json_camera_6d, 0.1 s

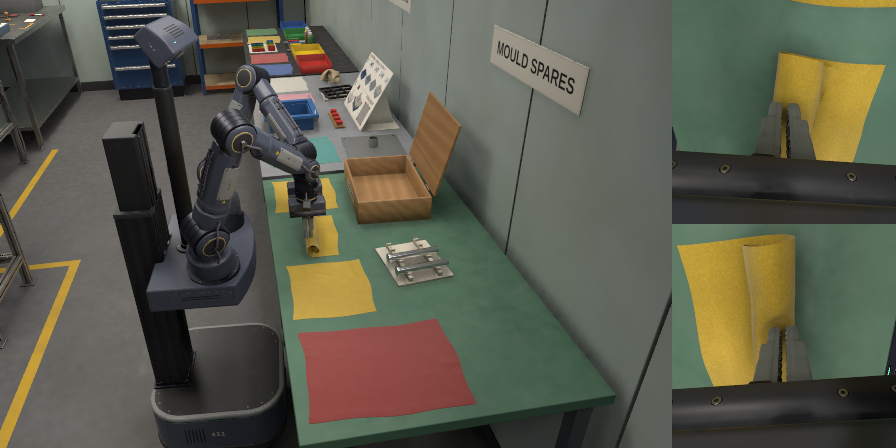R -87 29 1743, 2 86 51, -99 9 -12, 4. L -100 -28 1846, 2 86 51, 99 -9 11, 5. Base. Camera 948, -2 -86 -51
{"right": {"position": [-0.087, 0.029, 1.743], "rotation": [0.149, 0.500, -0.853, -0.989, 0.090, -0.120], "gripper": 0.004}, "left": {"position": [-0.100, -0.028, 1.846], "rotation": [-0.143, -0.499, 0.855, 0.989, -0.088, 0.115], "gripper": 0.005}, "base": [0.000, 0.000, 0.000]}

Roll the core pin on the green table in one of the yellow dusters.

{"right": {"position": [-0.088, 0.033, 1.745], "rotation": [0.149, 0.501, -0.852, -0.989, 0.089, -0.121], "gripper": 0.007}, "left": {"position": [-0.101, -0.025, 1.848], "rotation": [-0.144, -0.498, 0.855, 0.989, -0.088, 0.115], "gripper": 0.007}, "base": [0.000, 0.000, 0.000]}
